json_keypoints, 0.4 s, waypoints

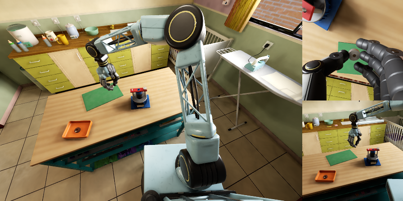R 600 469 228, 1 1 -100, -57 82 0, 21, tips 0 -19 175, 30 15 176, 0 25 179, -30 14 177. Camera 14 200 784, 61 -2 -79, -4 -100 0
{"arm": {"points": [597.8, 468.1, 347.8, 611.2, 452.4, 227.8, 587.9, 486.2, 227.8], "thumb": [0.0, -19.3, 174.6], "index": [30.3, 15.4, 176.4], "middle": [0.0, 25.1, 178.9], "ring": [-30.3, 14.4, 176.5]}}

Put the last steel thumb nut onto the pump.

{"arm": {"points": [588.4, 391.4, 348.1, 601.9, 388.3, 228.1, 576.6, 395.0, 228.0], "thumb": [0.0, -11.9, 172.0], "index": [30.3, 15.6, 176.5], "middle": [0.0, 12.1, 175.0], "ring": [-30.3, 14.3, 176.6]}}
